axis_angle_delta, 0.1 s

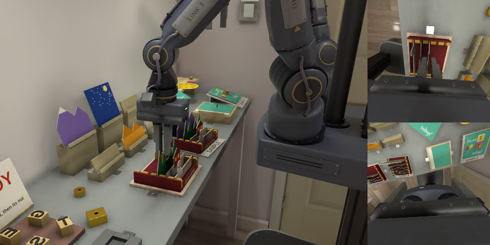R 373 -13 1151, 0 0 -100, 0 -100 0, 110. L 309 423 888, 0 0 -100, 99 15 0, 10. Camera -55 980 1203, 45 -82 -35, -87 -49 1

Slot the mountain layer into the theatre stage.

right position: 0.0 0.0 0.0; rotation: 0.67 -0.74 0.01 0.1
left position: 1.1 0.3 3.9; rotation: -0.52 0.77 -0.36 0.1; gripper: 1.0
